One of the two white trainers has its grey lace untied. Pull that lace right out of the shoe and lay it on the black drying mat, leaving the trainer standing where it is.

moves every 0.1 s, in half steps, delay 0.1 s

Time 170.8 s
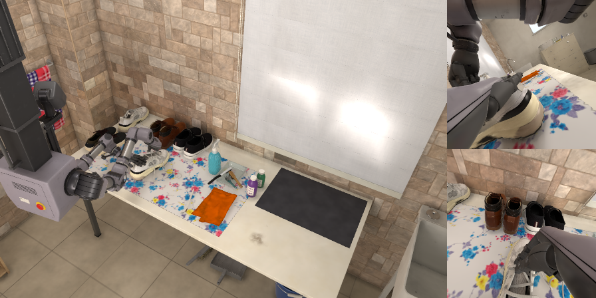C539 R388856687463592510567520572000t513543625i521552626m505545563r488543556l472540551e359835594 L363879663540587471416548526030t556396574i530355596m505347602r480356598l456379586e292839613

R470498533510492501500 Li497507507r503513512l501502502
R470508531510492501500 Li497506507r503513512l501502502
R471514527508492501500 Li497506507r503513512l502502503
R480512514 Li497506507r503513513l502502503
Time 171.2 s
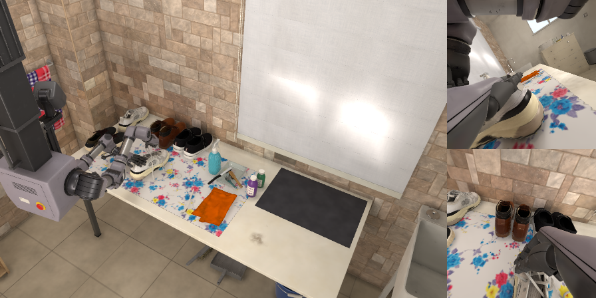C539 R382857695461591513562515577000t513543625i521552626m505545563r488543556l472540551e357832596 L363879663541587471416548526030t556396574i530356596m505347602r480356597l456379586e292840613

Li497507507r503513513l502502503
Li497507507r503513512l501502502
Li497506507r503513512l501502503
Li497506507r503513512l501502503
Li497506507r503513513l502502503
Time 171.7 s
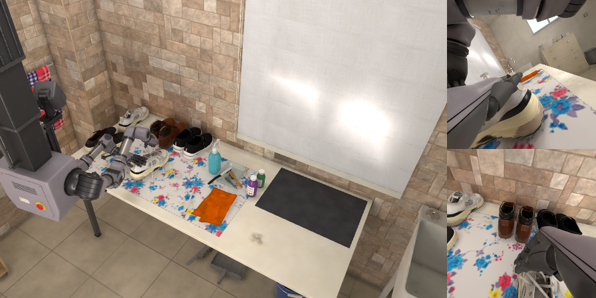C539 R381857696461591514561514578000t513543625i521552626m505545563r488543556l472540551e356832597 L363879663540587471416548526029t556396574i530357597m505347602r480355597l456377585e292840613

Li497506507r503513512l502503504
Li497506507r503513512l502503503
Li497506507r503513512l502502503
R494504497502500498500t503521493 Lt495499500i497507507r503512512l502502503
R494512495509500493500t503513495i499488495m500500502r500499502l500499502 Li497507508r503512512l502502503
